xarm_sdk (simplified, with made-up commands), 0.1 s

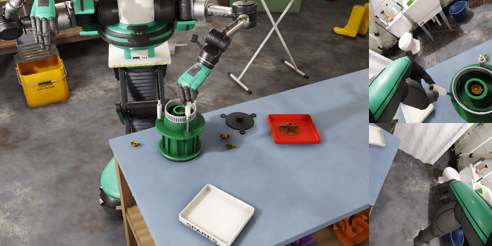R 362 -283 1240, 1 -1 -100, 100 0 1, 96, tips 15 -12 123, 21 106 124, 4 106 125, -13 107 122, -28 104 102. L 576 144 1090, -1 1 -100, -48 88 1, 4, tips 15 -32 124, 16 -58 125, 7 -45 63, -10 -42 57, -22 -42 51. Base. Camera 1574 -8 1782, -78 11 -61, 13 99 1
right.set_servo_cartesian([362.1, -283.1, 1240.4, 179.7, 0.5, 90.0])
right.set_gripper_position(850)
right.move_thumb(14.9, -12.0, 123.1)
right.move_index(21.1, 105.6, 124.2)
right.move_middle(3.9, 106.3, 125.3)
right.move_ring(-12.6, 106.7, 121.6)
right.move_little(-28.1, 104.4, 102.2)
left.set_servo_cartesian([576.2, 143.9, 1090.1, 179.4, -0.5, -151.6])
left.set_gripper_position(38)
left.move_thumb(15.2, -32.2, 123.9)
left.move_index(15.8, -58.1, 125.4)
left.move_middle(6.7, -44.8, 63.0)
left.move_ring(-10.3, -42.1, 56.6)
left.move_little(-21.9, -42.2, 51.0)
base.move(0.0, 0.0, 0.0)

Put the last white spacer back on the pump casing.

right.set_servo_cartesian([362.0, -283.0, 1240.5, 179.7, 0.5, 90.0])
left.set_servo_cartesian([576.4, 143.9, 1085.7, 179.4, -0.5, -151.6])
left.set_gripper_position(0)
left.move_thumb(16.2, -45.6, 120.0)
left.move_index(17.9, -45.0, 120.9)
left.move_ring(-10.5, -42.3, 56.5)
left.move_little(-21.5, -42.2, 50.9)
base.move(0.1, 0.0, 0.0)
